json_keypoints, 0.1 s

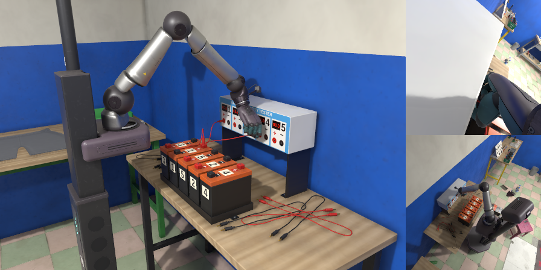R 551 -198 1051, 7 18 -98, 0 -98 -18, 0, tips 18 36 107, 19 56 109, 7 45 63, -10 43 56, -22 42 51. Base. Camera -305 -1214 1502, 49 81 -32, 85 -52 -2
{"arm": {"points": [542.1, -218.9, 1168.9, 550.9, -187.8, 1052.9, 550.9, -207.4, 1049.3], "thumb": [18.3, 36.1, 106.5], "index": [18.6, 55.5, 109.0], "middle": [6.7, 44.9, 62.9], "ring": [-10.1, 43.4, 55.7], "little": [-21.8, 41.7, 51.1]}, "base": [0.0, 0.0, 0.000]}

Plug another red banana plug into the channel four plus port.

{"arm": {"points": [544.8, -219.2, 1169.2, 553.7, -188.1, 1053.2, 553.7, -207.8, 1049.7], "thumb": [22.5, 61.3, 88.5], "index": [24.5, 30.9, 87.5], "middle": [6.7, 45.0, 63.0], "ring": [-10.3, 43.7, 55.5], "little": [-21.1, 40.8, 51.8]}}
